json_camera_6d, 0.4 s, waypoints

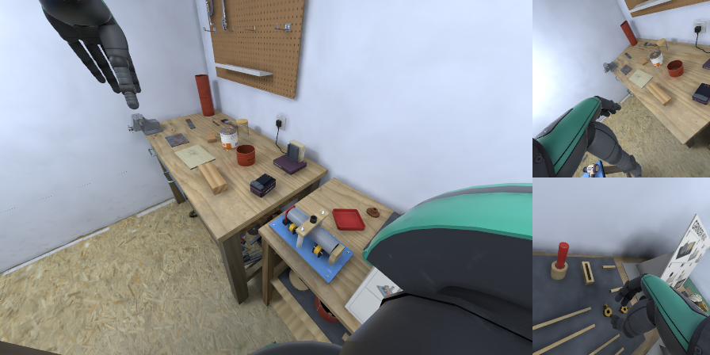R 596 280 524, -1 78 63, 99 8 -9, 24, tips 15 27 124, 23 66 125, 6 66 125, -10 40 66, -21 39 60. L -241 -152 319, 0 78 62, 50 54 -68, 96, tips 15 12 123, 21 -106 124, 4 -106 125, -13 -107 122, -28 -104 102. Base. Head -30 38. Camera 626, 0 -78 -62
{"right": {"position": [0.596, 0.280, 0.524], "rotation": [0.116, -0.621, 0.775, 0.993, 0.077, -0.086], "gripper": 0.024, "thumb": [0.015, 0.027, 0.124], "index": [0.023, 0.066, 0.125], "middle": [0.006, 0.066, 0.125], "ring": [-0.010, 0.040, 0.066], "little": [-0.021, 0.039, 0.060]}, "left": {"position": [-0.241, -0.152, 0.319], "rotation": [0.866, -0.308, 0.394, 0.500, 0.541, -0.676], "gripper": 0.096, "thumb": [0.015, 0.012, 0.123], "index": [0.021, -0.106, 0.124], "middle": [0.004, -0.106, 0.125], "ring": [-0.013, -0.107, 0.122], "little": [-0.028, -0.104, 0.102]}, "base": [0.000, 0.000, 0.000], "head": [-0.524, 0.665]}

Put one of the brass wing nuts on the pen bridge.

{"right": {"position": [0.602, 0.329, 0.556], "rotation": [0.222, -0.606, 0.763, 0.975, 0.142, -0.171], "gripper": 0.024, "thumb": [0.015, 0.027, 0.124], "index": [0.023, 0.066, 0.126], "middle": [0.006, 0.066, 0.125], "ring": [-0.010, 0.040, 0.066], "little": [-0.021, 0.039, 0.059]}, "left": {"position": [-0.241, -0.152, 0.319], "rotation": [0.866, -0.308, 0.394, 0.500, 0.540, -0.677], "gripper": 0.096, "thumb": [0.015, 0.012, 0.123], "index": [0.021, -0.106, 0.124], "middle": [0.004, -0.106, 0.125], "ring": [-0.013, -0.107, 0.122], "little": [-0.028, -0.104, 0.102]}, "base": [0.000, 0.000, 0.000], "head": [-0.525, 0.666]}
